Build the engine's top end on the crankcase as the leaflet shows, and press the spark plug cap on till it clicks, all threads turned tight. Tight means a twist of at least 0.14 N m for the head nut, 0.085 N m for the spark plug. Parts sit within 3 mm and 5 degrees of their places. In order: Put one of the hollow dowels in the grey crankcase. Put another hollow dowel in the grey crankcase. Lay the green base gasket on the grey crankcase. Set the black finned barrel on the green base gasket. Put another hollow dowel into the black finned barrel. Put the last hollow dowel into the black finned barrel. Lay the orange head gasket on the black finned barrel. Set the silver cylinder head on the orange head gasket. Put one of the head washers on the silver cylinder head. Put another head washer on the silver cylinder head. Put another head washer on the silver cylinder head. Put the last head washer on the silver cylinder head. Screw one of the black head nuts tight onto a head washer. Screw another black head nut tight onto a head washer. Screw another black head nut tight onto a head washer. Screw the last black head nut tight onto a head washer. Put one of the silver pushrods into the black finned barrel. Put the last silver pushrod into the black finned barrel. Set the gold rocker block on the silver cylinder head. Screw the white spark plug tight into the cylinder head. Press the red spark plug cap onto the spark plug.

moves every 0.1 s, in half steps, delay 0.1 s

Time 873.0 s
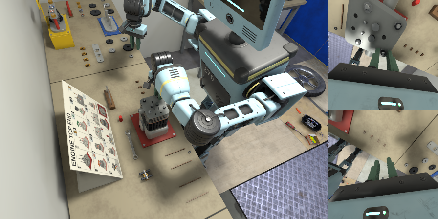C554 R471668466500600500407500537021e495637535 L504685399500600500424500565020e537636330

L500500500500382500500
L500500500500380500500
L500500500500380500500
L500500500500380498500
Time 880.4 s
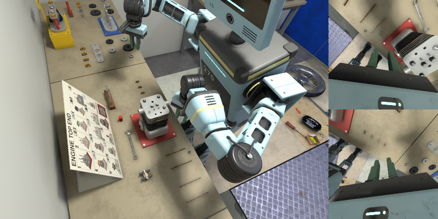C554 R471668466500600500407500537021e495636535 L533688365496599491407500536027e564638299

L549538442494402501500
L545544449494404499500
L539550456493404496500
L533560465493404496500
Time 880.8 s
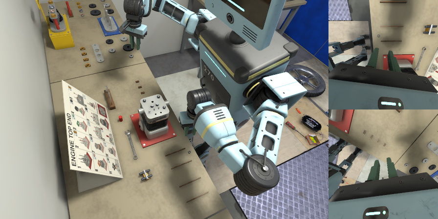C554 R471668466500600500407500537021e495636535 L542698354505599486406500465027e575642293

L527570474493404496500e526534488
L521586482495410497500e520542493
L513598491497420497500e515550497
L509596496499440496500e508552500
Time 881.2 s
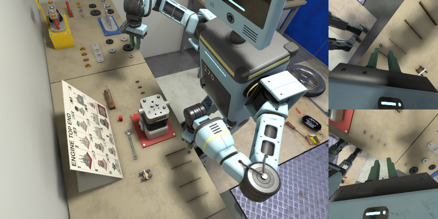C554 R471668466500600500407500537021e495636535 L547716350517598490448500415027e579652291

L502580499499462498500e503542503
L500558500498482500500
L500534502
L501518502
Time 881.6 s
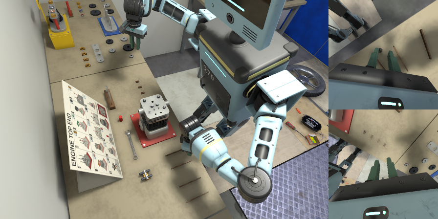C554 R471668466500600500407500537021e495636535 L548729350520598492464500407027e579659292

hold
hold
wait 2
L500500500500492500500
L501504504500478500500
